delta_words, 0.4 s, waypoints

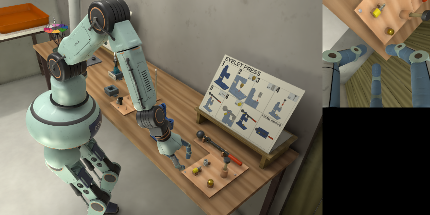R 89 814 770, 47 88 4, 76 -38 -53, 38, tips 0 -27 147, 23 14 147, -23 14 147. Camera 1689, 1 59 81, 100 -1 0

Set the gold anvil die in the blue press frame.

R right 102 down 88 away 10 tipnear 16 ccw 22 tipleft 1 open 1t500500500i500500500m500500500
